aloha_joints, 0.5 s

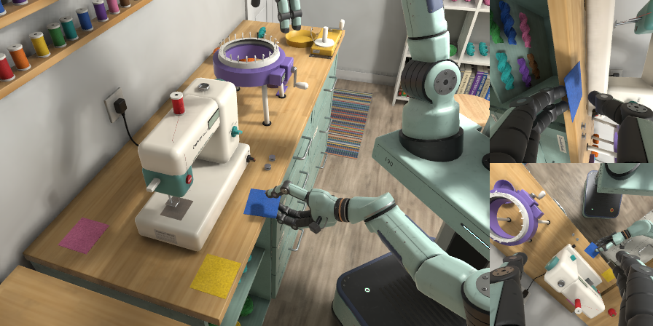R joints 10 3 11 74 -67 129 -140, 458 -400 462, 0 0 -100, 0 100 0, 152, tips 0 -92 177, 15 90 178, -15 90 178. L joints 19 83 45 125 11 -60 118, 543 -200 5, 57 -74 -35, 24 -26 94, 36, tips 0 41 177, 15 -17 178, -15 -17 178. Torso joints 507. Camera 909 454 807, -29 -70 -65, -91 42 -4
[0.332, 1.456, 0.793, 2.182, 0.187, -1.049, 2.067, 0.24, 0.000, 0.041, 0.177, 0.015, -0.017, 0.178, -0.015, -0.017, 0.178, 0.168, 0.061, 0.189, 1.283, -1.175, 2.246, -2.438, 1.00, 0.000, -0.092, 0.177, 0.015, 0.090, 0.178, -0.015, 0.090, 0.178, 0.507]

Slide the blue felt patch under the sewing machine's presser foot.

[0.396, 1.705, 0.770, 2.164, -0.034, -1.390, 2.150, 0.10, 0.000, 0.019, 0.177, 0.015, -0.017, 0.178, -0.015, -0.017, 0.178, 0.168, 0.061, 0.189, 1.284, -1.175, 2.245, -2.438, 1.00, 0.000, -0.092, 0.177, 0.015, 0.090, 0.178, -0.015, 0.090, 0.178, 0.507]
